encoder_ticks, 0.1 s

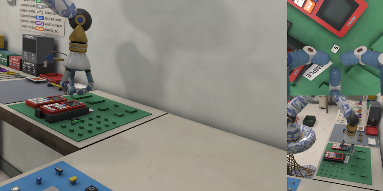R joints -28 47 -56 102 45 58 -47, 514 -97 891, -2 0 -100, 100 1 -2, 18, tips 0 -17 133, 15 9 133, -15 8 133. Torso joints 519. Base. Camera -83 -678 1122, 86 45 -24, 49 -86 13
1732,2578,1411,3208,2558,2708,1513,18,0,-17,133,15,9,133,-15,8,133,519,0,0,2048

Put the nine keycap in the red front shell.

1733,2578,1413,3212,2563,2702,1514,18,0,-17,133,15,9,133,-15,8,132,519,0,0,2048
